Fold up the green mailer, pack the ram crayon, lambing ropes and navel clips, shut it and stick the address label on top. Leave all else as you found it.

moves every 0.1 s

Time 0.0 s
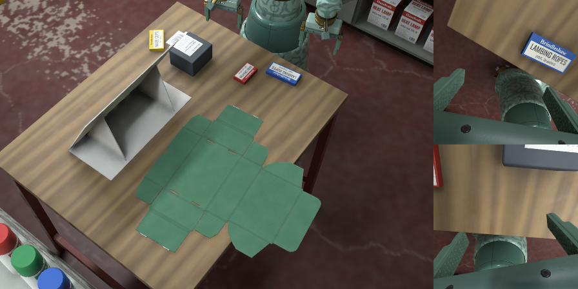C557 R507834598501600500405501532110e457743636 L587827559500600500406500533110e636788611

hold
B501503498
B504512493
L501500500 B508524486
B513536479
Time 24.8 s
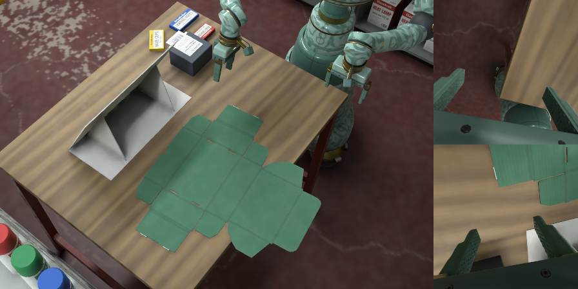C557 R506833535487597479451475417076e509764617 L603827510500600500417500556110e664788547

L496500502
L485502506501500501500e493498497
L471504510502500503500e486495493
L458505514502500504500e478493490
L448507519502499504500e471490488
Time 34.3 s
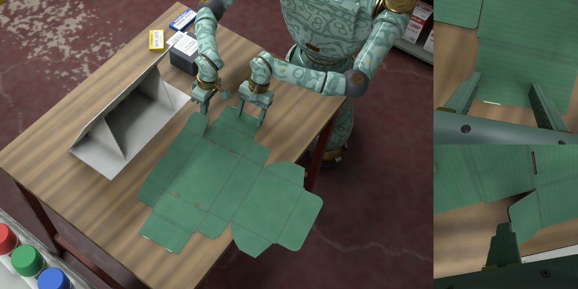C557 R490850508490598483450480416000e494809588 L528860507481593469414500551068e609815510

R492495489484500510500
R493494488485500509500
R490495483489500507500
R486499477493500504500
R484503473498500501500
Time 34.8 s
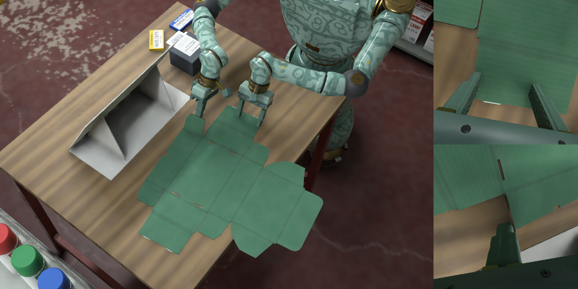C557 R485848500477590462454456423000e492812591 L528860507482593469414500551068e609815510

R483507473
R485512475498500501500
R486517477495500503500
R487522478493500505500 L501511501
R488523480493500505500
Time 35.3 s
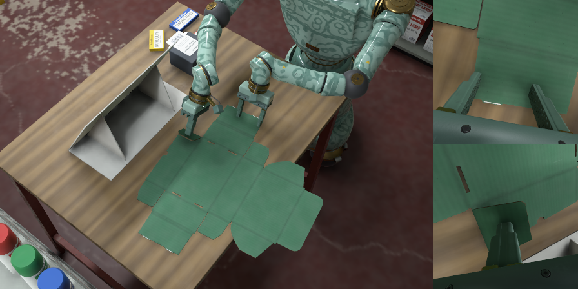C557 R477855487474587457456450426000e501811582 L528860507482593470414500551068e609815510

R492515488495500503500
R497503497498500501500
R504488507502500498500
R510473516506500496500
R512465521508500495500
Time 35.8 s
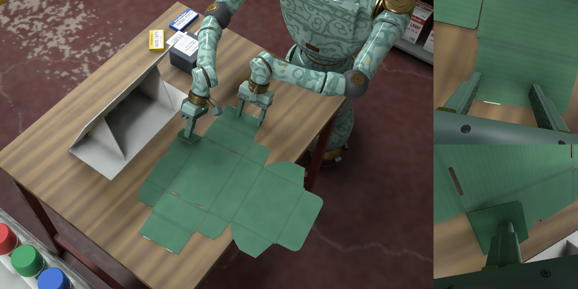C557 R477852487474586457456450426000e500811582 L528860507482593470414500551068e609815510

R513465522508500495500
R515467523508500495500
R514468522507500496500
R509479514505500498500
hold
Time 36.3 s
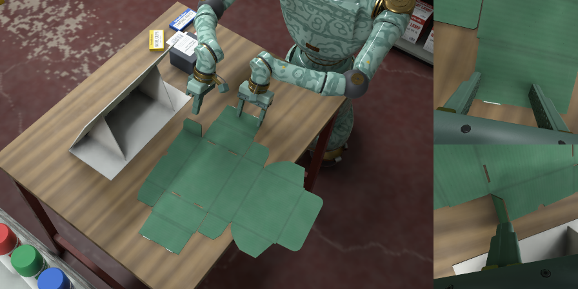C557 R484836498480592467453461421000e495805586 L528860507482593469414500551068e609815510

hold
hold
hold
hold
hold
R500501499500500499500
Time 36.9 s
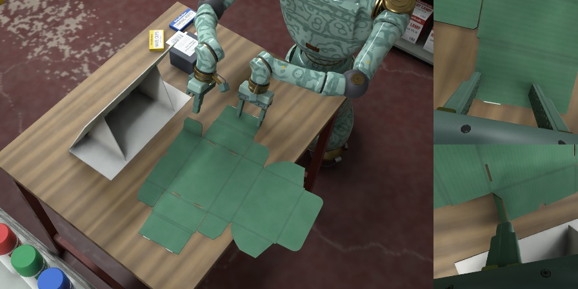C557 R484836498480593468453462420000e495805585 L528860507482593470414500551068e609815510

hold
hold
R508503508504499497540 L502494499501504499460
R517506517507499493540 L503479497501509498460
R523508521509499491540 L505477491501520496460
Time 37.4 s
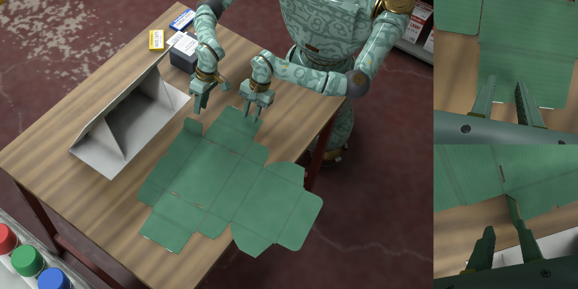C557 R488838502487596474452471418040e494806586 L528855506481594472419501559028e609813508

R525507521509498491540e496500504 L508488488502530493472
R528511517508498491540 L510498484503535491500
R529514511508499491515 L511502483502535491500
R531516504507499491500 L511501484502535491500
R531516498505499493500 L512501484502535491500
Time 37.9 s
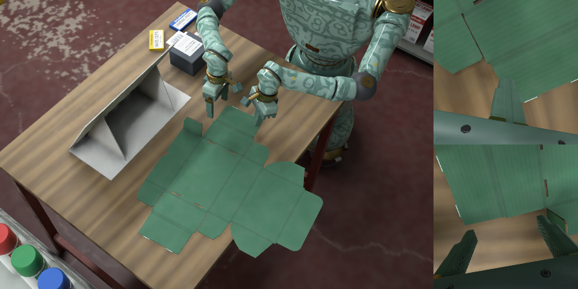C557 R503845508502599487451489413085e495808586 L534854498484598488469507595000e614812506

R530518494504500494500 L512502484502536491500
R530519491503500494500 L512502484502536492500
R530519490502500495500 L512501484503536491500
R528518491502500496500 L512502484502534491500
R521519493502500496500 L510507485502531492500
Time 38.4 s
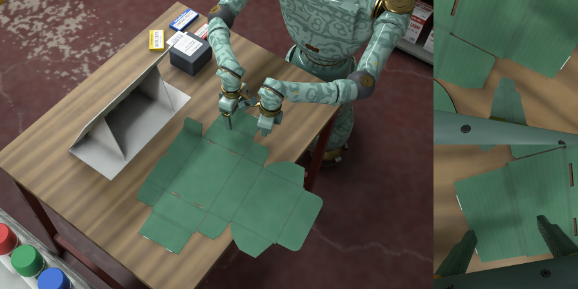C557 R518855503511599492451499413085e504812579 L540855489496600499533502594000e613811506

R514519495 L508513488501525494500
R507518498 L505519493500515497500
R503516500500500500500 L502519497
R501509501 L501512500500501500500
L500505500
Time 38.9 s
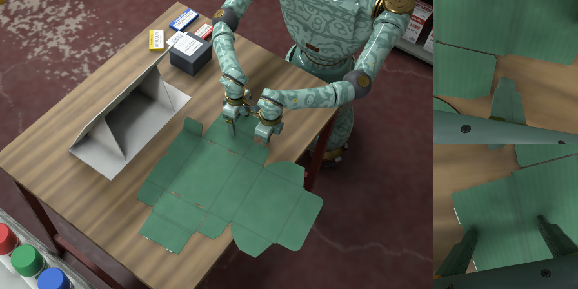C557 R521860502513599492450499413085e508815578 L542862486499600500550500587000e610814508

hold
hold
R501509501 L496503494502499499500
R501510501 L493502489503499498500
L494502491
L497501496501500500500
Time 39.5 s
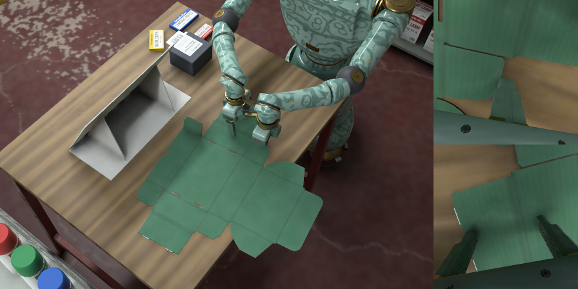C557 R521860502513599492450499413084e508815578 L540861484502600503549496587000e605812511

L498496496500500500500
L497489495499500501500
L496481493496500503500
L495478491492500505500
L494480489488499507500
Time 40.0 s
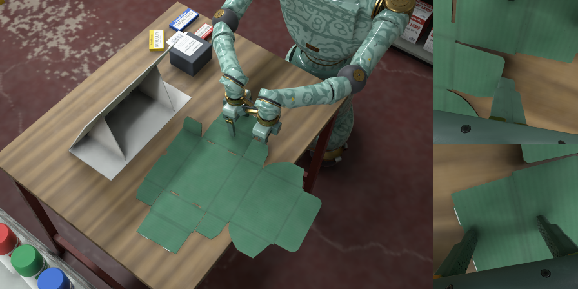C557 R521860502513599492449499414084e508815578 L539855483499600499550501586000e606809509

L493485488485499508500
L494490488483500509500
L494494488483500510500
L494496488483500510500
L493497487484500509500
